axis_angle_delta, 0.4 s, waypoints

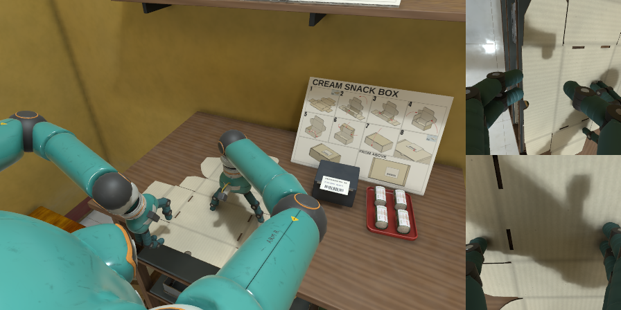R 538 -59 18, -1 -1 -100, 0 100 -1, 126, tips 0 -75 146, 12 74 147, -12 74 147. L 367 73 71, 42 0 -91, 91 -1 42, 45, tips 0 32 145, 12 -31 147, -12 -31 147. Base. Camera -14 -330 676, 72 36 -59, 42 -91 -4

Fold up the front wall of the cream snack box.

right position: 0.0 -0.1 -0.7; rotation: -0.91 0.15 -0.39 0.3; thumb: 0.0 0.0 0.0; index: 0.0 0.0 0.0; middle: 0.0 0.0 -0.1
left position: 0.0 0.0 -0.1; rotation: -0.08 1.00 -0.03 0.1; gripper: 4.5; thumb: 0.0 0.0 0.0; index: 0.0 0.0 0.0; middle: 0.0 0.0 0.0
base: 0.0 0.0 0.0
